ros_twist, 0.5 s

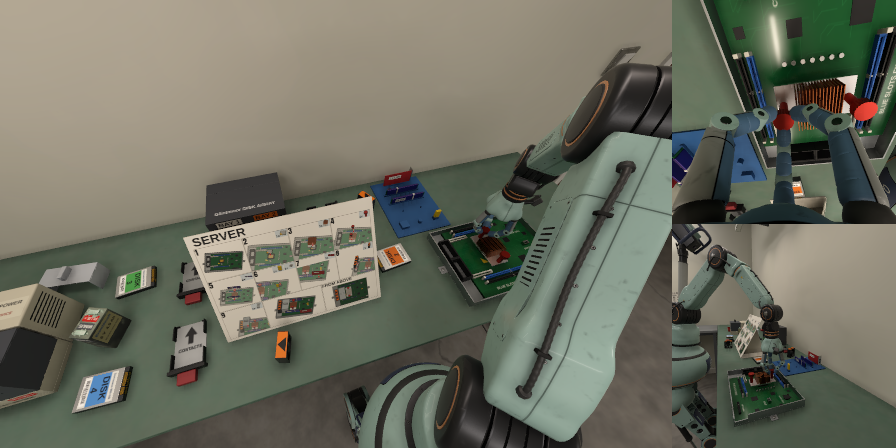R 361 -385 71, 0 0 -100, -79 61 0, 19, tips 0 -18 146, 15 8 146, -16 9 146. Base. Camera 43 189 695, 59 -17 -79, -27 -96 0

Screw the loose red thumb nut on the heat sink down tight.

twist: {linear: {x: -0.001, y: 0.000, z: 0.001}, angular: {x: 0.00, y: 0.00, z: 1.32}}
gripper: {position: 0.027}
thumb: {thumb_x: 0.000, thumb_y: -0.034, thumb_z: 0.013}
index: {index_x: 0.043, index_y: 0.021, index_z: 0.020}
middle: {middle_x: -0.042, middle_y: 0.025, middle_z: 0.019}
cmd_vel: {linear: {x: 0.000, y: 0.000}, angular: {z: 0.000}}
